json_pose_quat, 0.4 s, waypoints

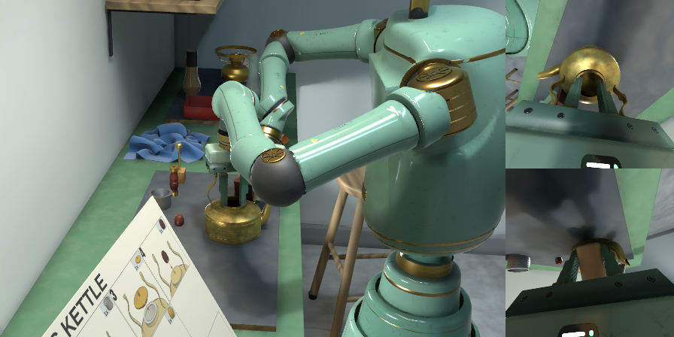R 409 17 62, 22 62 -76, -94 33 -1, 40. L 438 99 87, 0 1 -100, 95 30 0, 28. Base. Camera 360 1313 681, 3 -92 -39, -100 -5 4
{"right": {"position": [0.409, 0.017, 0.062], "rotation": [0.287, -0.543, 0.764, 0.200], "gripper": 0.040}, "left": {"position": [0.438, 0.099, 0.087], "rotation": [0.003, -0.592, -0.806, -0.003], "gripper": 0.028}, "base": [0.000, 0.000, 0.000]}

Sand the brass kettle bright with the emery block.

{"right": {"position": [0.410, 0.020, 0.067], "rotation": [0.287, -0.544, 0.763, 0.198], "gripper": 0.030}, "left": {"position": [0.438, 0.098, 0.086], "rotation": [0.003, -0.579, -0.815, -0.002], "gripper": 0.039}}
